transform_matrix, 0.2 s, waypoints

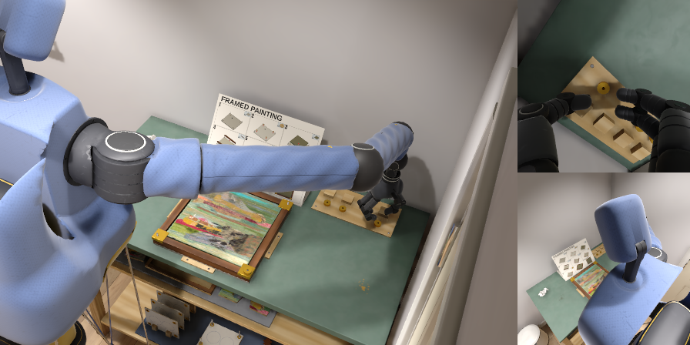R 799 -723 58, -1 0 -100, -65 76 1, 36, tips 0 -30 159, 15 28 160, -15 29 160. Base. Camera -646 -862 1571, 66 28 -70, 43 -90 5
matrix: -0.762 -0.647 -0.012 0.799 -0.647 0.762 0.005 -0.723 0.006 0.012 -1.000 0.058; gripper: 0.036; thumb: 0.000 -0.030 0.159; index: 0.015 0.028 0.160; middle: -0.015 0.029 0.160
base: 0.000 0.000 0.000

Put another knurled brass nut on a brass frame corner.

matrix: -0.764 -0.646 -0.005 0.800 -0.646 0.764 0.002 -0.724 0.003 0.004 -1.000 0.053
base: 0.000 0.000 0.001
